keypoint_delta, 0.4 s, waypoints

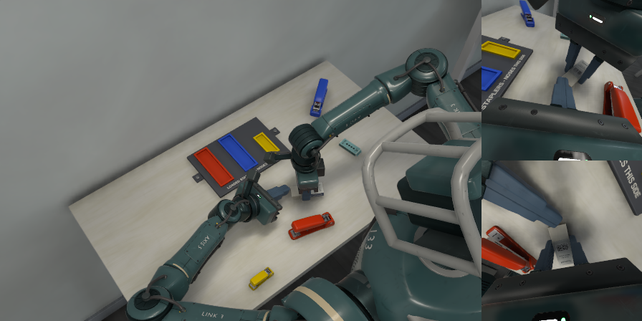R 153 1100 693, 9 100 1, -7 -1 100, 31. L 97 1092 687, 70 41 59, 65 -1 -76, 0. Base. Camera 1124, -1 81 58, 100 1 0

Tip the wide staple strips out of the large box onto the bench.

R507500500500500505501500496 L500500500 B500500500
